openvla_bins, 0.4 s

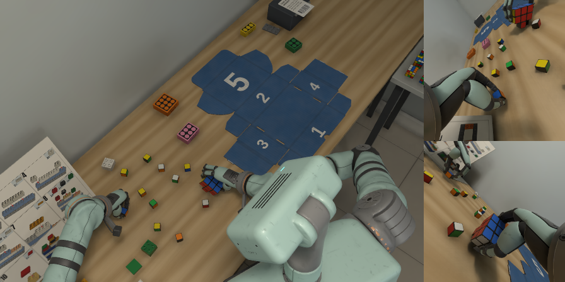R 3 119 1280, -37 28 89, -73 -68 -9, 50, tips 12 8 104, 20 70 105, 6 71 105. L -250 198 1245, 6 55 83, -35 79 -50, 7, tips 12 -24 104, 13 -50 105, 6 -37 60. Base. Camera 1185, -1 -54 -84

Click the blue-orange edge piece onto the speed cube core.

134 137 132 144 110 140 110 128 127 129 128 129 128 127 129 128 159 111 118 152 74 166 0 128 128 128 128 128 128 128 128 126 128 128 128
